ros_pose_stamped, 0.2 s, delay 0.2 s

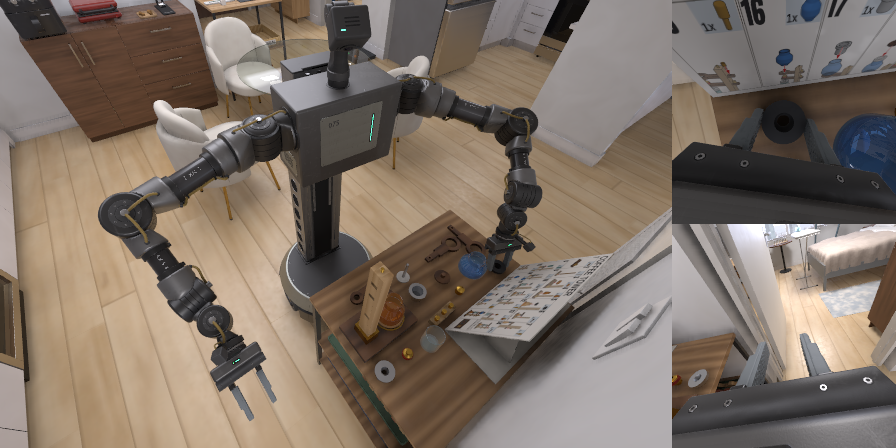R 617 -531 191, 94 10 -33, 10 -99 0, 44. L 603 363 21, 32 -10 -94, -28 -96 0, 57. Base. Camera 795 -466 953, -54 34 -77, 52 86 2
right_pose: {position: {x: 0.6172, y: -0.5310, z: 0.1908}, orientation: {x: -0.815, y: -0.042, z: -0.577, w: 0.029}}
right_gripper: {position: 0.0439}
left_pose: {position: {x: 0.6030, y: 0.3627, z: 0.0214}, orientation: {x: 0.975, y: -0.141, z: 0.168, w: 0.026}}
left_gripper: {position: 0.0572}
base: {forward: 0.0000, left: 0.0000, turn_left: 0.000}

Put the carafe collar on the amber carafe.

right_pose: {position: {x: 0.6172, y: -0.5307, z: 0.1909}, orientation: {x: -0.815, y: -0.042, z: -0.577, w: 0.029}}
left_pose: {position: {x: 0.6005, y: 0.3532, z: 0.0836}, orientation: {x: 0.977, y: -0.126, z: 0.172, w: 0.025}}
left_gripper: {position: 0.0512}
